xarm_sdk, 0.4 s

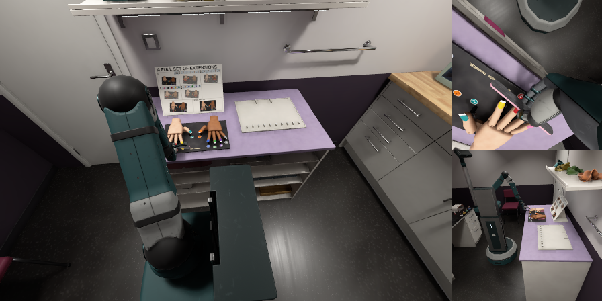R 161 -525 53, 3 -94 -35, 18 35 -92, 12, tips 14 32 123, 20 59 125, 3 60 125. Base. Head -95 52. Camera -67 98 781, -6 -62 -78, -100 9 0
arm.set_servo_cartesian([160.7, -524.8, 53.0, -110.7, 10.3, 177.8])
arm.set_gripper_position(107)
arm.move_thumb(13.9, 32.2, 123.5)
arm.move_index(19.7, 59.0, 125.1)
arm.move_middle(3.2, 59.5, 124.7)
base.move(0.0, 0.0, 0.0)
head.move(-95.1, 51.6)

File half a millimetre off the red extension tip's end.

arm.set_servo_cartesian([168.5, -525.6, 53.8, -110.7, 10.3, 178.7])
arm.set_gripper_position(3)
arm.move_thumb(16.5, 57.0, 113.6)
arm.move_index(19.7, 41.7, 118.1)
arm.move_middle(4.0, 51.1, 120.9)
